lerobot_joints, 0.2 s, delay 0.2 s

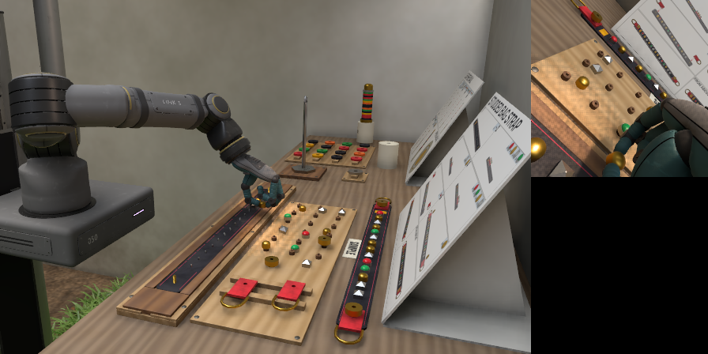R joints 55 72 91 125 -111 70 80, 477 108 808, 1 0 -100, 100 -1 1, 5, tips 15 26 91, 16 49 91, 5 37 56. Torso joints 433. Base. Camera 778 -741 1140, -32 91 -28, 94 33 1
{"j1.pos": 54.6, "j2.pos": 71.7, "j3.pos": 91.1, "j4.pos": 125.1, "j5.pos": -111.5, "j6.pos": 70.0, "j7.pos": 79.6, "grip.pos": 6, "thumb_x.pos": 14.8, "thumb_y.pos": 25.7, "thumb_z.pos": 90.6, "index_x.pos": 15.6, "index_y.pos": 49.1, "index_z.pos": 91.4, "middle_x.pos": 5.0, "middle_y.pos": 36.5, "middle_z.pos": 55.8, "t1.pos": 432.8, "forward.pos": 0.0, "left.pos": 0.0, "turn_left.pos": 0.0}

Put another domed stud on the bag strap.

{"j1.pos": 59.0, "j2.pos": 71.3, "j3.pos": 92.8, "j4.pos": 131.7, "j5.pos": -111.1, "j6.pos": 70.1, "j7.pos": 80.8, "grip.pos": 0, "thumb_x.pos": 14.9, "thumb_y.pos": 28.9, "thumb_z.pos": 89.7, "index_x.pos": 16.1, "index_y.pos": 45.6, "index_z.pos": 89.7, "middle_x.pos": 5.0, "middle_y.pos": 36.5, "middle_z.pos": 56.4, "t1.pos": 433.0, "forward.pos": 0.2, "left.pos": 0.2, "turn_left.pos": 0.0}
